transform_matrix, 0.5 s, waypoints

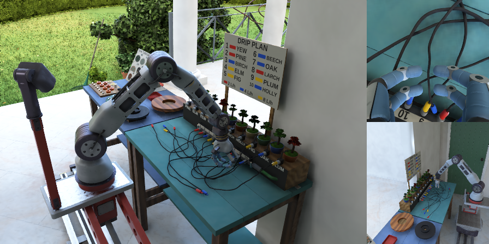R 71 -576 41, -15 -13 -98, 93 32 -19, 17, tips 19 -16 131, 18 17 131, -18 17 130, -18 -17 130. Base. Camera -831 299 915, 73 -50 -46, -56 -83 0
matrix: -0.341 0.927 -0.153 0.071 0.937 0.324 -0.127 -0.576 -0.068 -0.187 -0.980 0.041; gripper: 0.017; thumb: 0.019 -0.016 0.131; index: 0.018 0.017 0.131; middle: -0.018 0.017 0.130; ring: -0.018 -0.017 0.130
base: 0.000 0.000 0.000

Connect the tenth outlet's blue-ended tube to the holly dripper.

matrix: -0.335 0.931 -0.148 0.071 0.940 0.321 -0.114 -0.575 -0.058 -0.177 -0.982 0.033; index: 0.018 0.017 0.130; ring: -0.018 -0.017 0.131
